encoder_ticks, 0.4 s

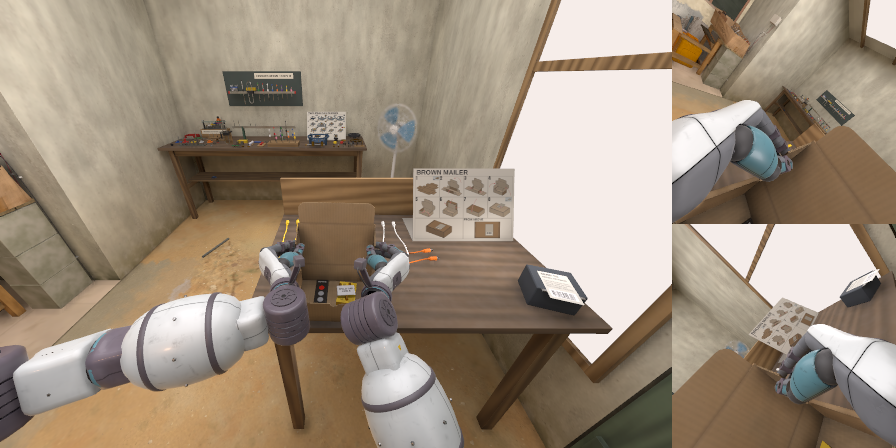R joints 39 5 -23 120 -45 -66 123, 770 -110 996, 94 28 -21, 29 -96 1, 0, tips 23 49 153, 29 69 155, 6 68 153. L joints 82 43 -78 121 161 90 -10, 779 114 997, 90 -38 -22, -39 -92 -1, 0, tips 22 -47 153, 27 -67 156, 6 -66 153. Torso joints 437. Base. Head 0 31. Camera 226 0 1413, 85 0 -52, 0 -100 0
2488,2100,1783,3412,1541,1294,3449,0,23,49,153,29,69,155,6,68,153,2980,2534,1162,3419,3882,3069,1932,0,22,-47,153,27,-67,156,6,-66,153,437,0,0,2048,2048,2406

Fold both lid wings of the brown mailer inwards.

2486,2175,1805,3435,1683,1344,3417,0,26,73,143,29,51,147,7,58,148,2979,2599,1164,3429,3894,2932,1935,0,24,-72,143,29,-47,147,7,-60,151,437,0,0,2048,2048,2406
